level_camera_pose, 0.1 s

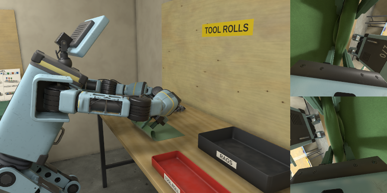R -9 461 1165, -71 70 -10, 66 70 27, 33. L -49 460 1265, -58 69 -43, -65 -71 -26, 25. Base. Camera 501, -1 24 97, 100 2 0
R498615541429570490566570527033 L488615566442569457435429474025 B500500500

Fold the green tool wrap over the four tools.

R498615541429570490566570527030 L488614566443570457434430473042
